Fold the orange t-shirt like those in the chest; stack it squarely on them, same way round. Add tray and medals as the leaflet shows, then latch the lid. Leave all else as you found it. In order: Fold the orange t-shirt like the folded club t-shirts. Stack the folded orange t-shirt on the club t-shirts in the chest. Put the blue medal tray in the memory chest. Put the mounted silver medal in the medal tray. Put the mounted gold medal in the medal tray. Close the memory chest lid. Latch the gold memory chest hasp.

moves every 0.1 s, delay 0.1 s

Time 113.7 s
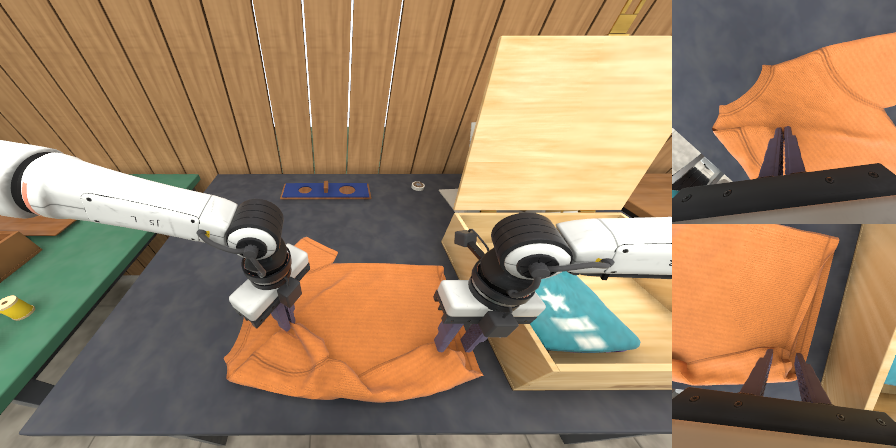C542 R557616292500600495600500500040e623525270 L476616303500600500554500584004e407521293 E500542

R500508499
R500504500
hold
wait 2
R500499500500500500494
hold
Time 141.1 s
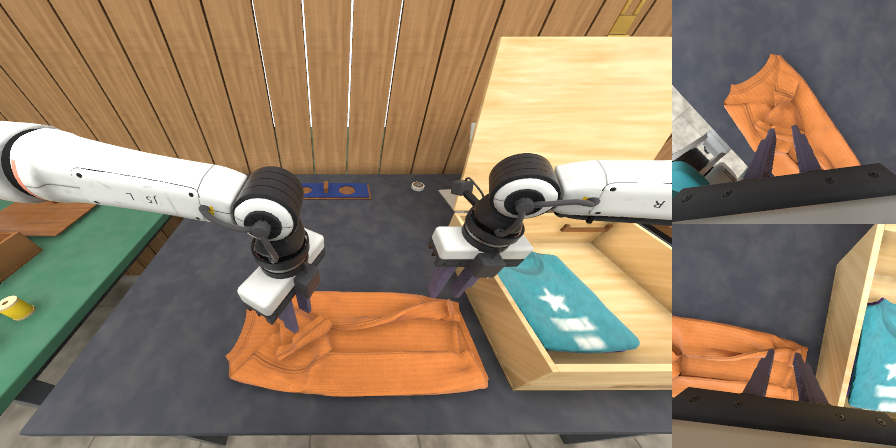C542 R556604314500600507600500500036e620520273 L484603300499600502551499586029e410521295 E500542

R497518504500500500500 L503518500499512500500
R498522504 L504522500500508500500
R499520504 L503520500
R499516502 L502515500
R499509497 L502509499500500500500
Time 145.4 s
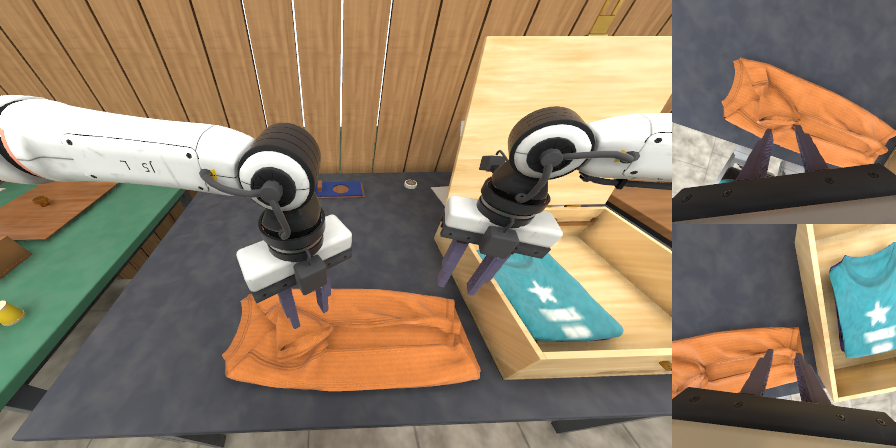C542 R556591310500600500595500467040e620514271 L489591297500600500586500552040e414518296 E500542

R491500513500497500500 L492500507501497500500 B492500482
R490500515501497500500 L491500508501497501500 B491500481
R488500516501497500500 L490500509500497501500 B490500479
R487500517500496501500 L489500508500497500500 B490501478
R486500517500496501500 L488500508500496500500 B489501478
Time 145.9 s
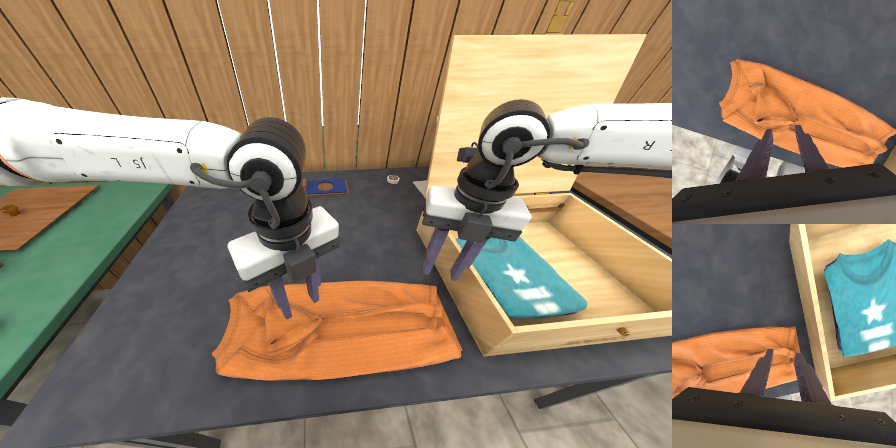C542 R551591318500600500596500472040e613514277 L485591301500600500583500556040e410518294 E500542

R484500518500496500500 L488500509500496500500 B489500478
R484500518501496500500 L488500508500496500500e490497494 B489500477
R485500518501496500500e481497513 L488500508500496500500e489498494 B489500477
R484500517500496500500 L487500508500495500500 B489500477
R482500517500496500500 L486500507500495500500 B490500478
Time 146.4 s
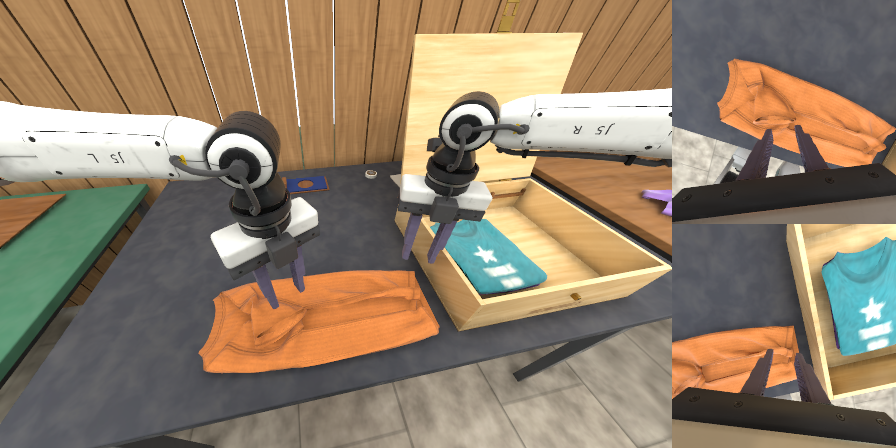C542 R543591328500600500598500480040e604513285 L478591305500600500578500562040e404518292 E500542

R482501516501495500500 L486500506500496500500 B490500479
R482500515501495500500 L486500506500496500500 B490500480
R483500513500496500500 L487500504500496500500 B491500482
R484500512500497501500 L487500504500496500500 B492501484
R484500511501497501500 L488501503500497500500 B493501485
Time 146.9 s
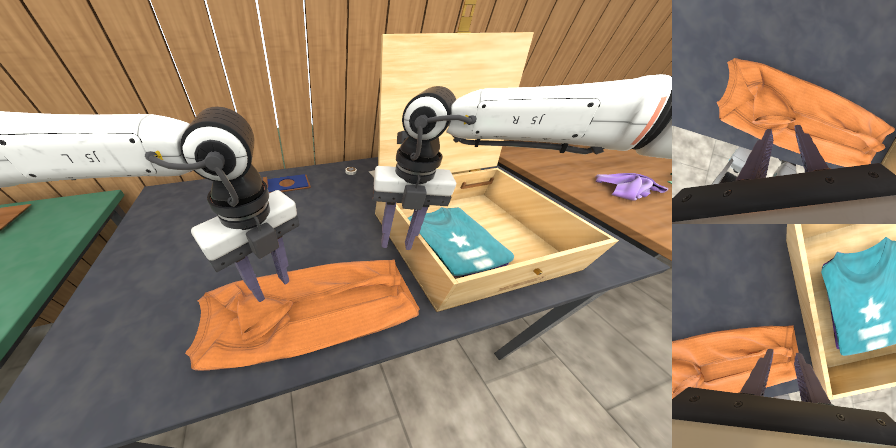C542 R533591336500600500599500488040e593514292 L471591309500600500573500569040e398520288 E500542

R486500509501497500500 L489500502500497500500 B494500487
R488500508500497500500 L491500501500497501500 B495500489
R490500507500497500500 L492500501500497501500 B496500492
R491500505 L493500501500498500500 B497500494
R492500503501498500500 L494500500
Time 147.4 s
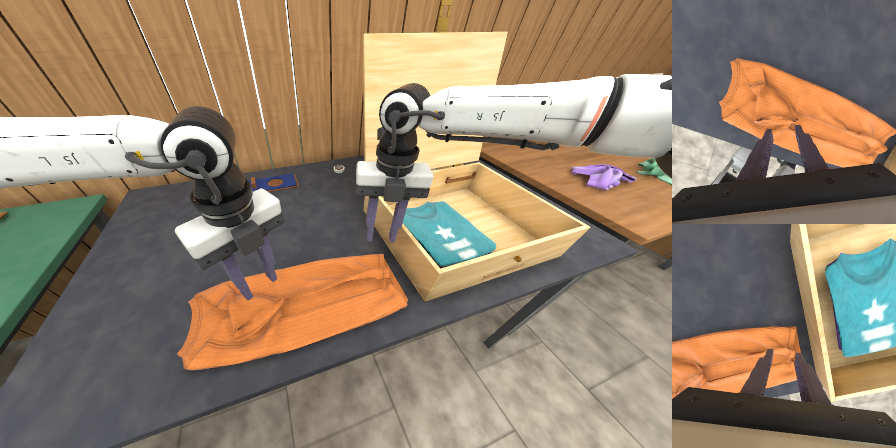C542 R526591341500600500600500494040e585516296 L465591310500600500569500573040e394520285 E500542

R494500502 L496500499500499500500
R496500501500499500500 L497500499
R497500500 L498500499500499500500
hold
hold
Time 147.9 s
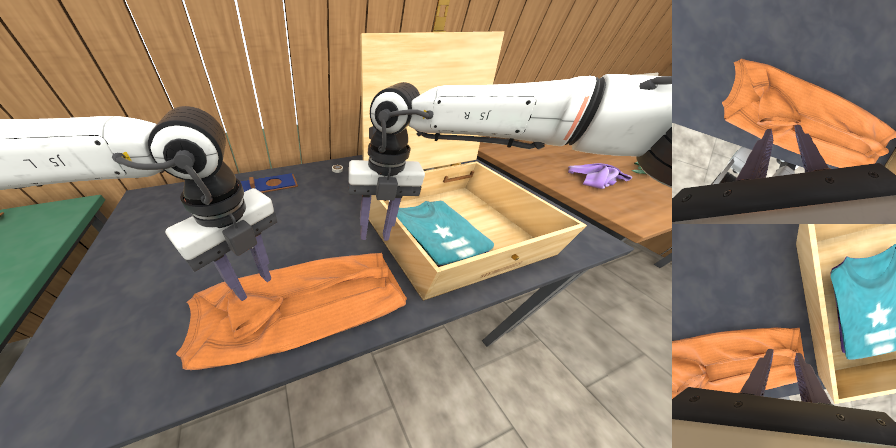C542 R523591342500600500600500496040e583516297 L463591309500600500567500574040e392521284 E500542

hold
R500499501500504500500 L503500500500501500500
R500497501500508500500 L507500499500502500500
R500496502500512499500 L512500498501503500500
R500496503500516499500 L515500498501503501500
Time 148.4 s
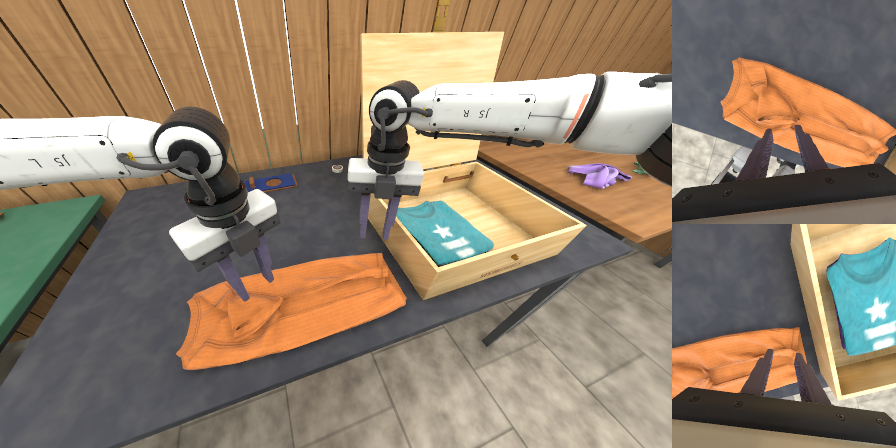C542 R523590342500600500599500488040e582515297 L465591309500600500568500573040e393521285 E500542

R500496503499518500500 L516500499501504501500
R500496503499518500500 L516500499501504500500
R500496503500517499500 L516500499501504500500
R500496503500517499500 L515500499501504500500
R500497502500517500500 L515500499501504500500
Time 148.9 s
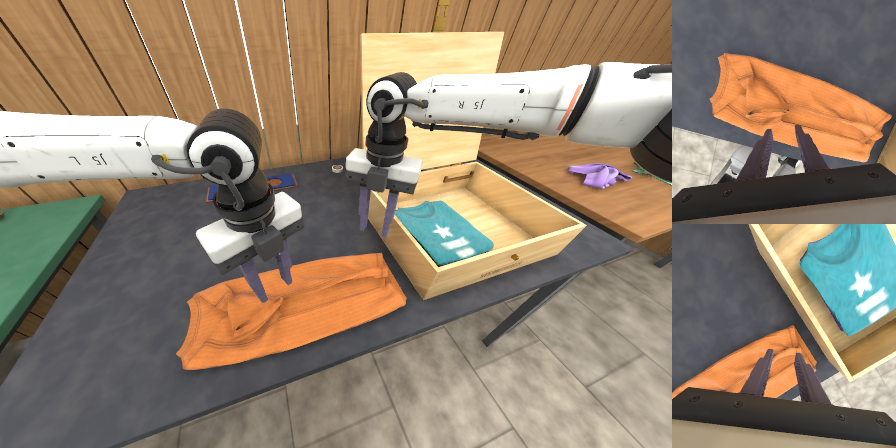C542 R523588344501600499590498456040e580514297 L473591308499600502574499568040e400520290 E500542

R500498502500518500503 L516500499501504500500
R500498503500518499500 L516500499501504501500
R501498503499517499500 L516500499501503501500
R500499502499517499500 L516500500501503500500
R500499502500517500500e496494499 L515500500501504500500
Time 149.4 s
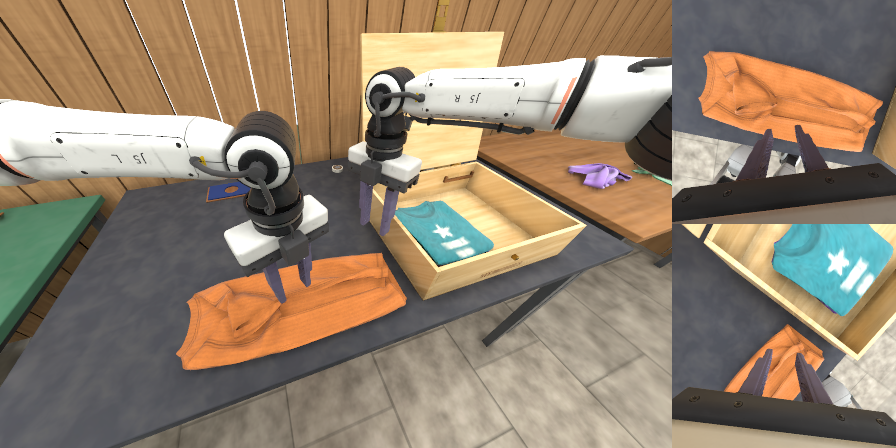C542 R523587346502600498570497429043e578513297 L482591308498600504578499562040e409519294 E500542

R500499502500517500500 L515500500501504500500
R501498502500518499500 L516500500501504500500
R501499502500518499500 L516500500501504500500e515496504
R500500502500517499500 L515500500501504500500
R500500502500517500500 L515500501501504500500
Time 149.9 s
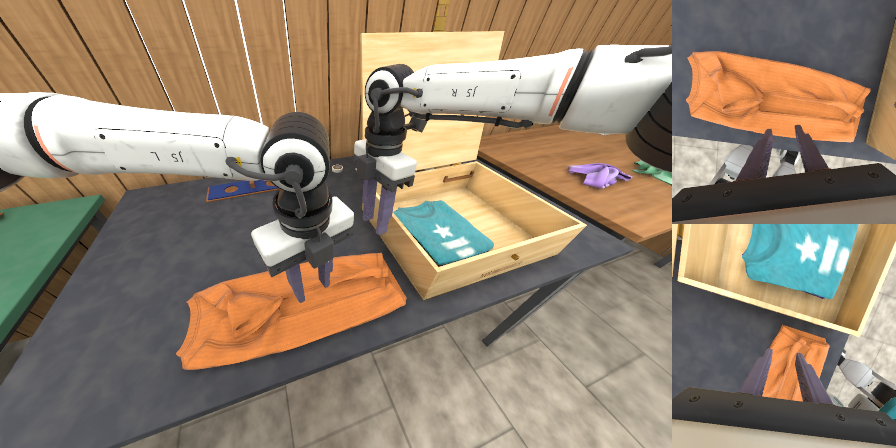C542 R523586347502600497542496409043e576511297 L491591308498600506583499556040e417518297 E500542

R500499502500517500500 L515500501501504500500
R501500501499517499500 L515500501501504501500
R501500501499517499500 L515500501501504501500
R501500501500518500500 L515500502501504500500
R501500501500518500500 L515500502501503500500
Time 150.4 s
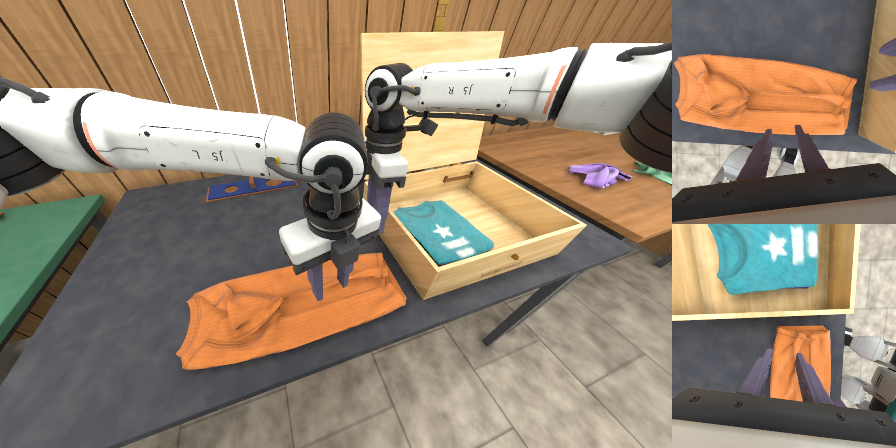C542 R524586347502600495510495401043e574511297 L499591308497600507587499550040e426517299 E500542

R501500501499517499500 L515500502500503500500
R501500501499517498500 L515501502500503500500
R501502501499517498500 L515501502500503500500
R501502501499517498500 L515501502500502501500
R501503501498517498500 L515502502500502501500
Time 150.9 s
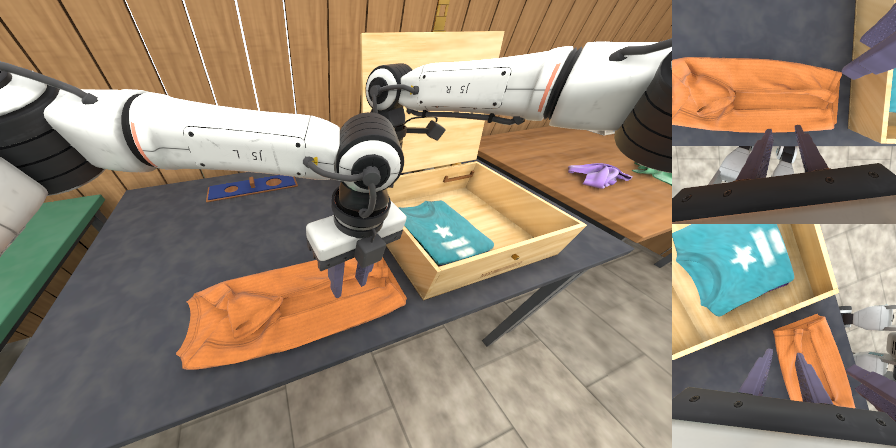C542 R524586348502600493476494403043e573511297 L507591309497600508590500545040e434518300 E500542

R501503501498517498500 L515503502500503500500
R501504501499517498500 L514503503500503500500
R500504501499517498500 L515503503500502500500
R500505501498517498500e493501501 L515504502500502501500
R501506501498518498500e493500501 L515505503500503501500
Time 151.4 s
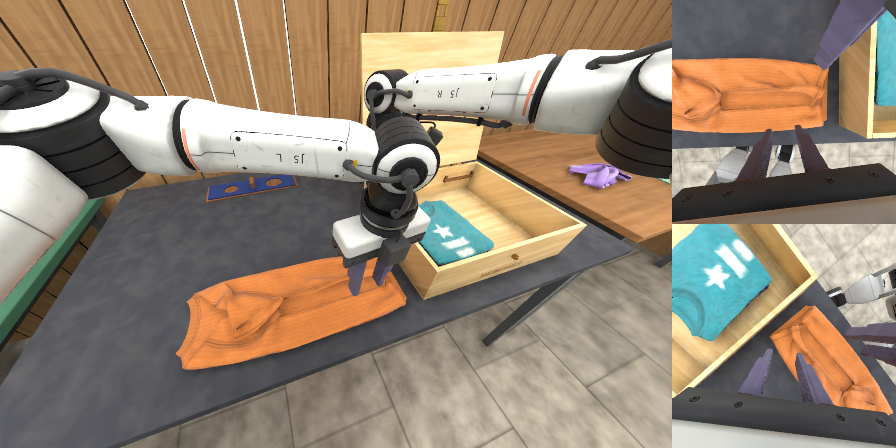C542 R524588348503599489446492416043e570512298 L516593311496600507591501541040e443519301 E500542

R501506501499518498500 L515505503500503500500
R501507501499517498500 L515506503500502500500
R501508500499517498500 L515507503500502500500
R502509500499517498500 L515507503500503500500
R502510501499517498500 L514507504500503500500
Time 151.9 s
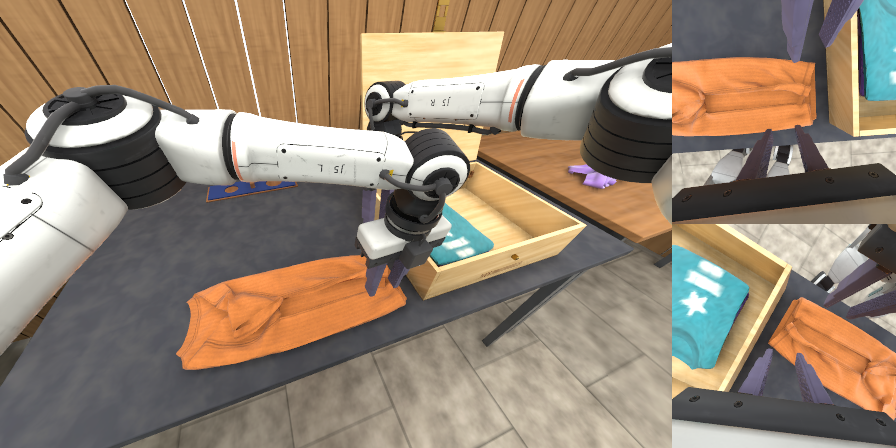C542 R525592349503599485421493440043e567514299 L524596312495600507593502536040e452522301 E500542

R501511501498517498500 L514508504500502501500
R501511501498517498500 L515509504500502501500
R502514500499516498500 L515512505500503500500
R502525499500510499500 L515520506500502500500
R502534498500504500500 L515528506500501501500
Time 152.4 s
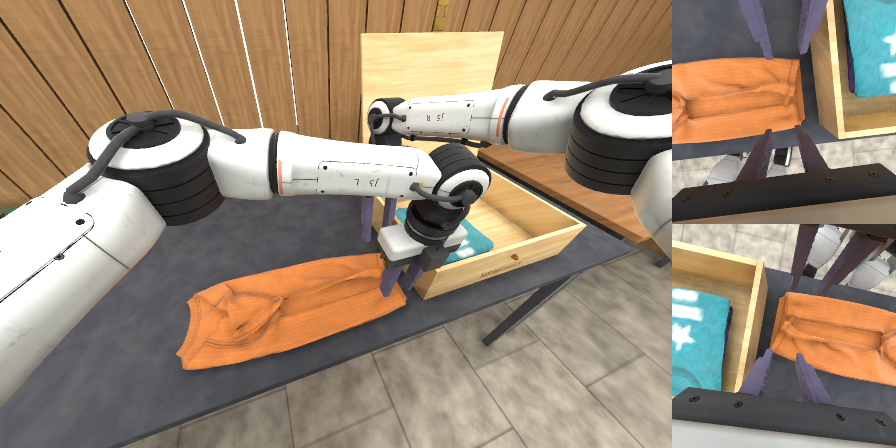C542 R526600349501598482406495467043e566517300 L532602315494600507595504531040e461526299 E500542

R502533497 L512527505500500501500
R502524498 L508519504
R500512499 L503510502
L501503500
hold
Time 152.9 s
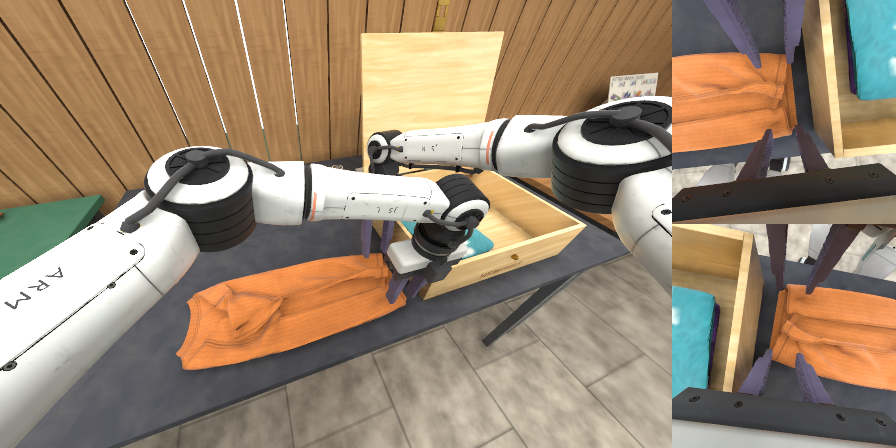C542 R527613348501598482405495469043e568524302 L536613317492600506595505532040e469533298 E500542

hold
R500502501 L500502501
R501505501 L499505502
R501509500 L499509502
R500511500 L498511502
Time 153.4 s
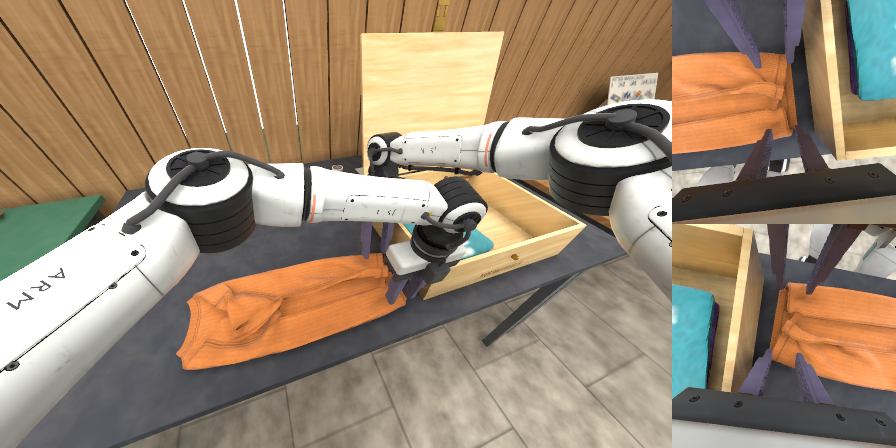C542 R527614348501598482405495468043e567525302 L536614317493600506595505531040e469533298 E500542

R500512500 L498512502
R500511501 L498512503
R500509501500500500497 L499510502
R500506500e502509501 L500507501
R500503500e503506500 L500503501
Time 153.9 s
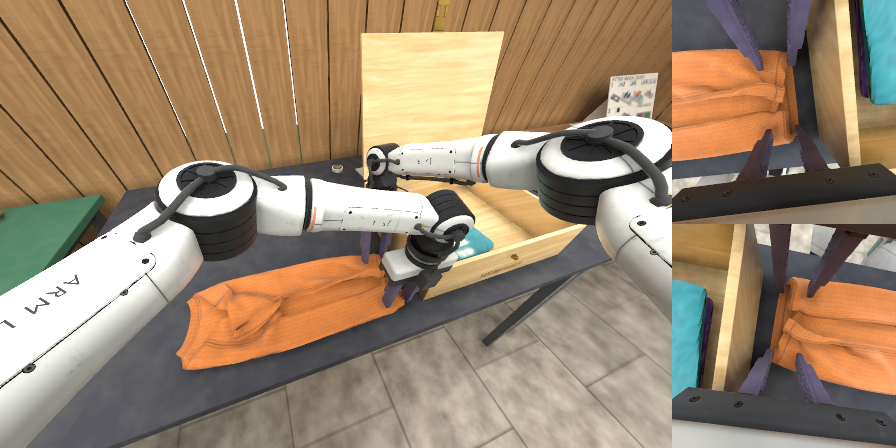C542 R527620348501598482405495468043e567528302 L536620318493600506595505531040e469537298 E500542

R500502500500500500496
hold
R501502500500500500503
hold
hold
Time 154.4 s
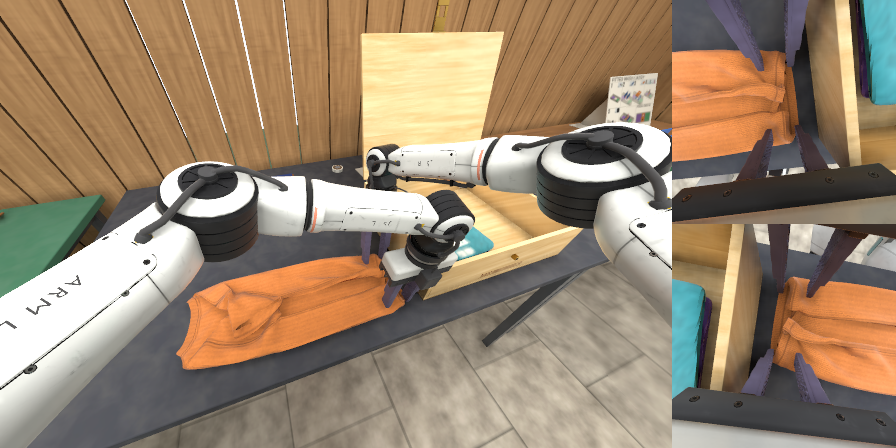C542 R527620349500598482405494468039e567530303 L536620319492600506595505532041e469537298 E500542

R501502500500500499496 L500502501500500500494
hold
R500502500500500500500 L500502500500500500493
L500502500
hold
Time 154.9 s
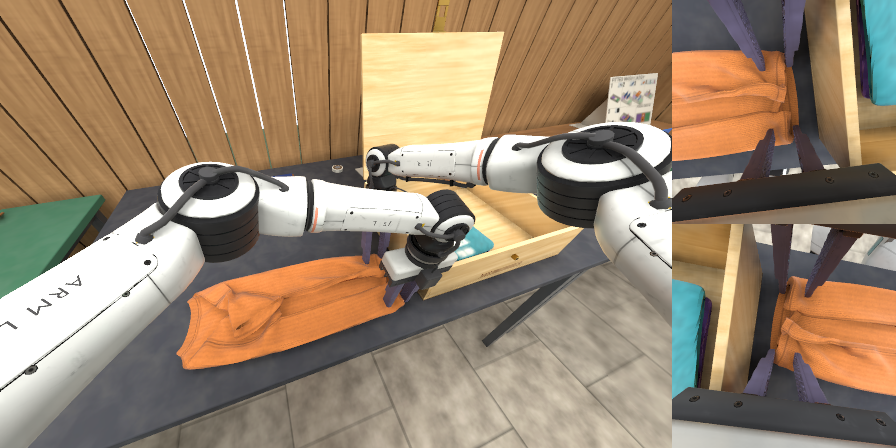C542 R527620349500598482405495469035e568529303 L535620319492599506595506532034e469537298 E500542

hold
R501502500500500500493 L500502500500500500495
R500502500 L499502500
R499502500500500499495 L498502500500500499493
R497502499 L497502499
R497502499500500500493 L497502499500500500494
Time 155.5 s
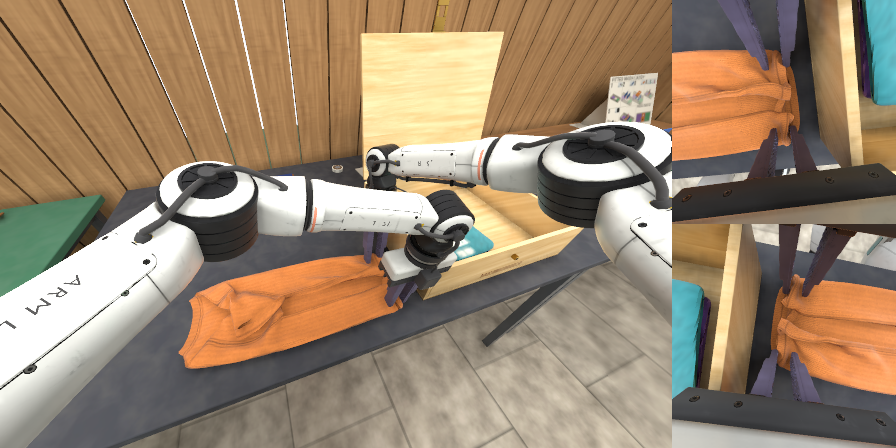C542 R526620348500598482405495469023e567529303 L535620318492599506595506532022e469537298 E500542

R497502498 L496503499
R497502499499500500494 L496503499500500500493
R496502499 L495502499
R497502499500500499497 L496503499500500500497
R497502498 L496503499
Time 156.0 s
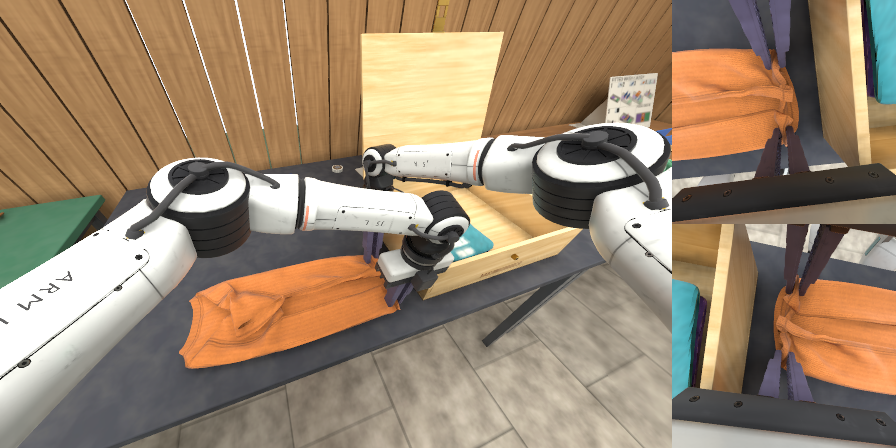C542 R525619348500598482405494469011e566530303 L533619318493600507595505532011e467536299 E500542

R496502498500500500500 L495503499
R496502499 L495503499
R497502499 L495503500
R497502499 L496503500
L497503500
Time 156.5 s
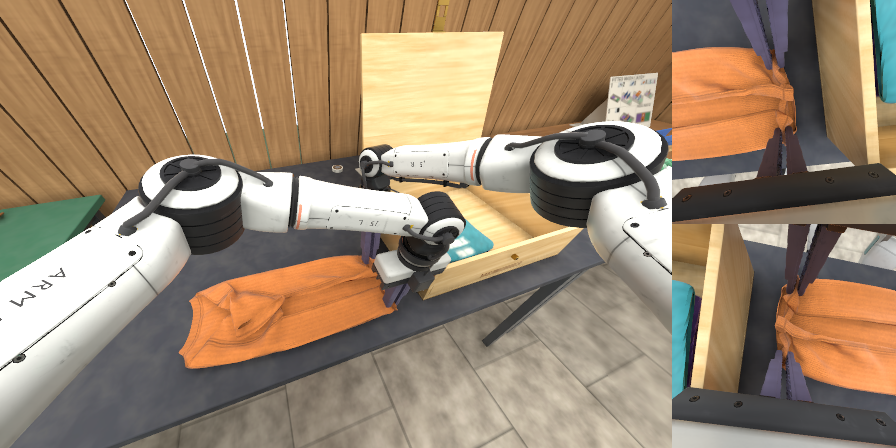C542 R523619347501598482405495469008e565529303 L532619317493600507595505531007e465536300 E500542

hold
hold
hold
R498496499 L497497499500500500500
R497489499 L496490499
R494480499500500501500 L495481499501500498495
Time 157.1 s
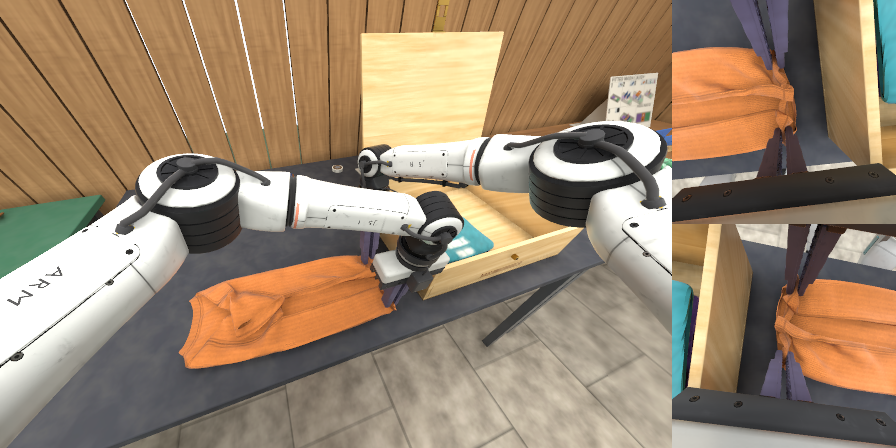C542 R522619347501598482405495469008e565529303 L531619317493600507595505532007e464535300 E500542

R492474498 L494474498501500497500
R490472497499500501500 L492472497501500497500
R488473496499500501500 L491473497501500497500
R486475496499500502500 L488475496501500497500
R484477495499500502500 L485476495501500496500
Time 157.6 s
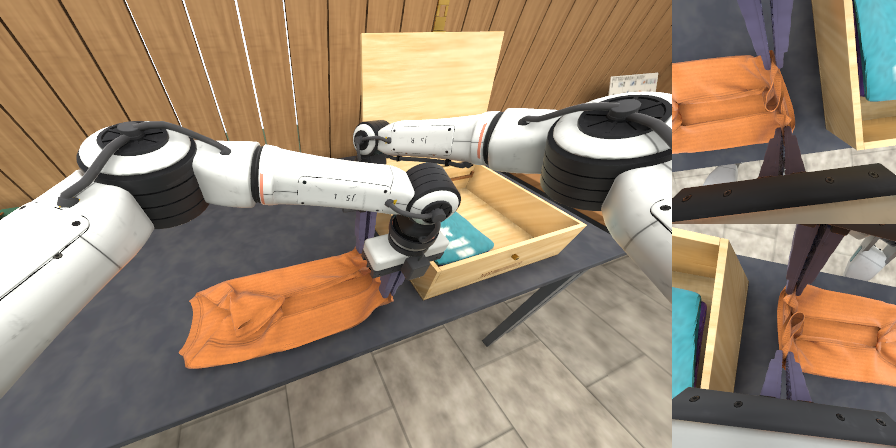C542 R518606346499598482405493469008e565522301 L527606316498600509595499532004e455527301 E500542

R482479495499500502500 L483478495501500496500
R481480494499500502500 L481480495500500496500
R480481494499500502500 L479482494500500497500
R479483494499500502500 L479483494501500497500
R478485493499500502500 L478485493501500496500
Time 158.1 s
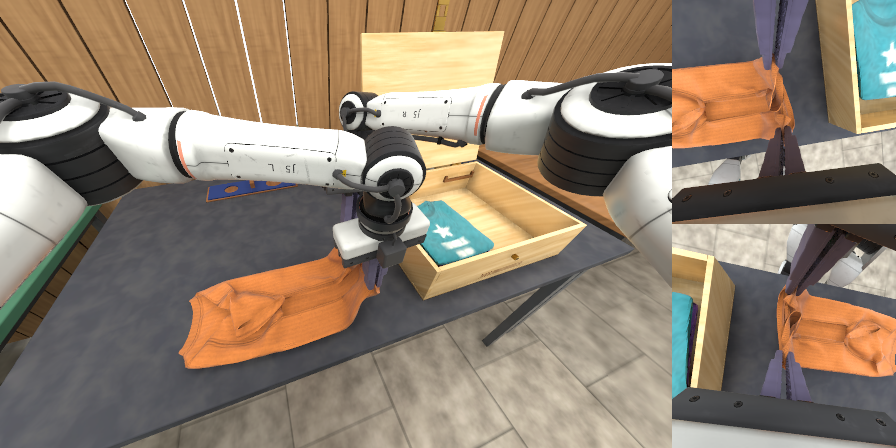C542 R508594343495598480406489469008e560518300 L517594313506599511595491531004e439521301 E500542

R477486493499500502500 L477486493501500496500
R476487493499499503500 L475488493501500496500
R475489493500499503500 L475489493501500496500
R475490493500499503500 L475490493501500496500
R474491493499499503500 L475491493501500496500
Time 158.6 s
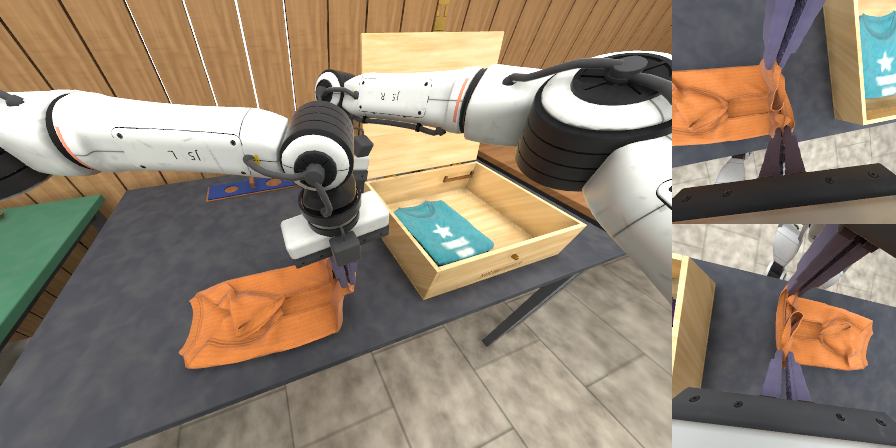C542 R495586339491597479406484468008e553516300 L504586309514598514593482531004e420518298 E500542

R474493493499499503500 L474493493501500496500
R475495493499499503500 L474495493501500497500
R479496494500499502500 L479496494500500497500
R485498496500499502500 L485498496500500498500
R492499498 L493499498
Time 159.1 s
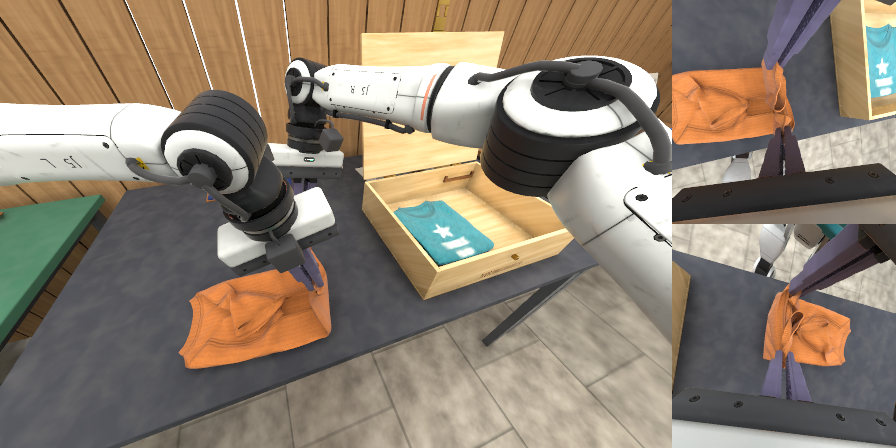C542 R481583335487596477408480466008e544517298 L491582306521596516592475531004e402520291 E500542

L498500499
hold
hold
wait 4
L501500500
R501500501 B500500501
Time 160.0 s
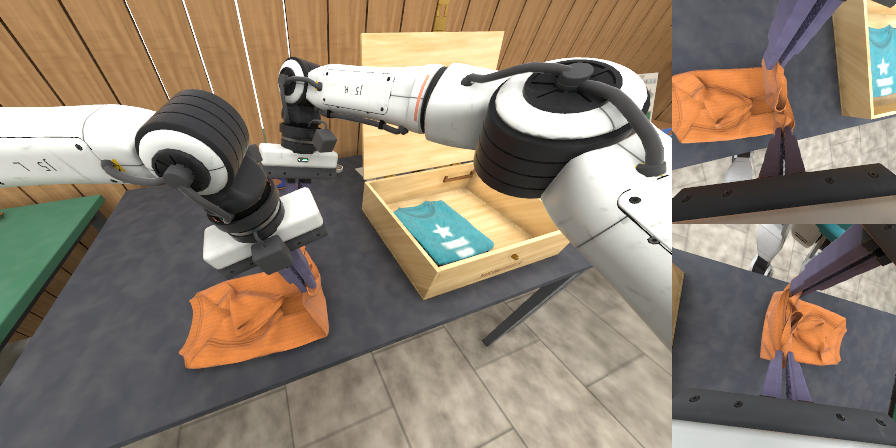C542 R479582335486596477408478466008e543517298 L489582305521596516592474530004e400520289 E500542

L501500500 B500500503
R502500500 L501500500500501499500 B500500505
R503500500500501500500 L502500501 B500500506
R504500501 L503500501500501500500 B500500507
R505500501500501500500e503495500 L504500500500501500500 B500500509
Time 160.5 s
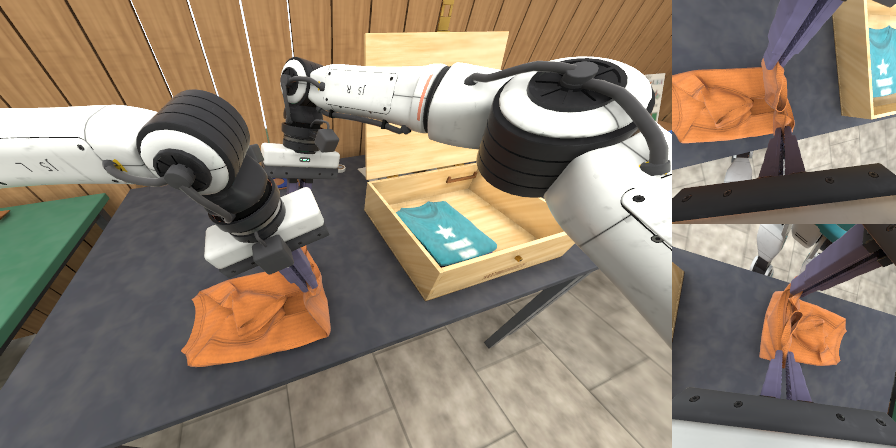C542 R480582335486596477408478467008e544517298 L490582305522596516592474530004e400520289 E500542

R506500501500502500500 L505500500500501500500 B500500511
R507499501 L505500500500502500500 B500500512
R509500502500502500500 L507500501500502500500 B500500513
R510500502500502500500 L508500501500502499500 B500500514
R511500502500503500500 L508500501500503499500 B500500515
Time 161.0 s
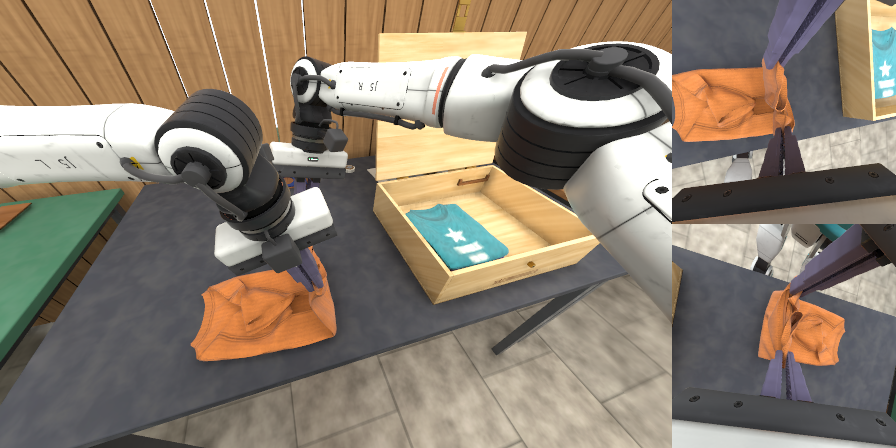C542 R484582335485596478407478470008e548515299 L492582305522596515593474527004e403520291 E500542

R511500501500503500500 L509500500500503500500 B500500516
R513500501500503500500 L510500500500503500500 B500500518
R514500501500503500500 L510500501500503500500 B500500519
R515500501500503500500 L511500501500503500500 B500500520
R516500501500503500500 L512500500500504499500 B500500520
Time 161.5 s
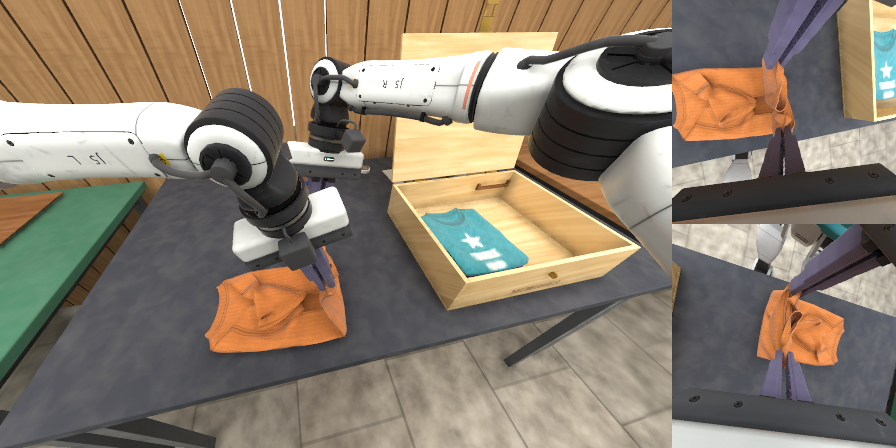C542 R491582336484596479406478475008e556513299 L497582306523596514594474522004e407520293 E500542

R517500501500504500500 L513499500501504499500 B500500521
R517500501499504500500 L513499500501504500500 B500500522
R517499501499504500500 L514500500500504500500 B500500523
R518500500500504499500 L514500499500504500500 B500500523
R519500500500504499500 L514500499500504499500 B500500523
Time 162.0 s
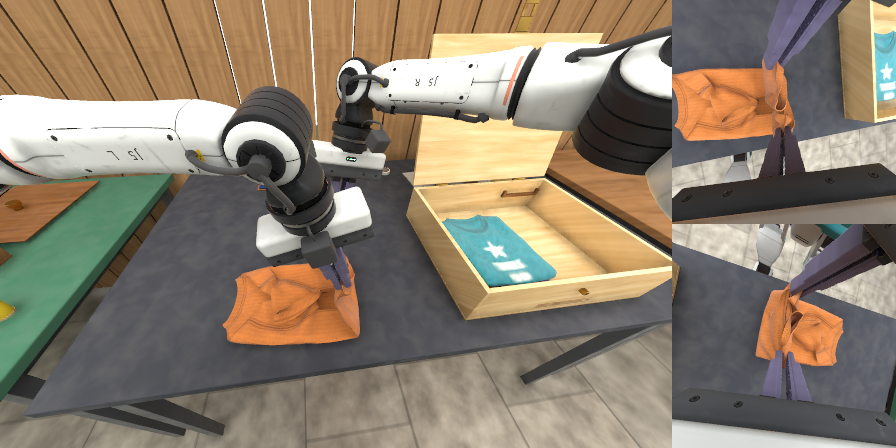C542 R500582337482596479404478482008e565511298 L505582306524596513596474515004e413520296 E500542

R520500499500505500500 L515500499500505499500 B500500524
R520500499500505500500 L515500499500505500500 B500500524
R520500499500504500500 L515500498500505500500 B500500524
R520500499500504500500 L515500498500505500500 B500500524
R521500498500505500500 L515500498500504499500 B500500525
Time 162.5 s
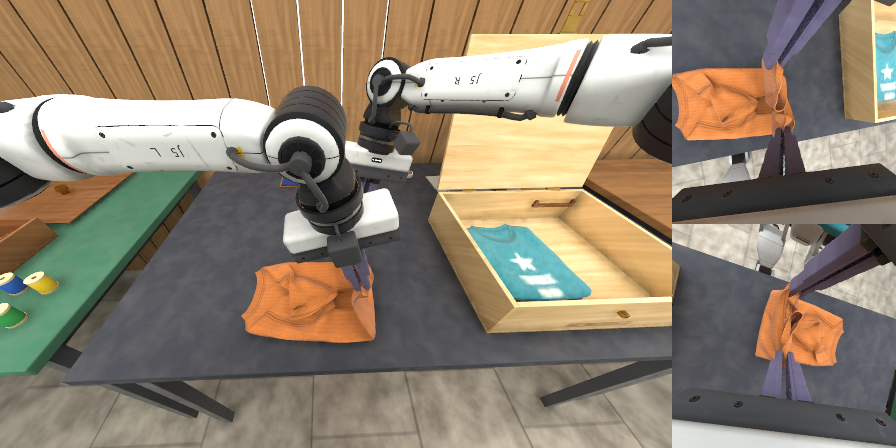C542 R511582336481596481403479490008e576509296 L513582305525596510596474506004e421521299 E500542

R521500497500505500500 L515500497500504499500 B500500524
R520499497500505500500 L515500497500505500500 B500500524
R520499497500505500500e517495492 L515500497500505500500 B500500523
R520500497499504500500e517495491 L515500496500505500500 B500500523
R520500496499504500500 L515500496500504499500 B500500523
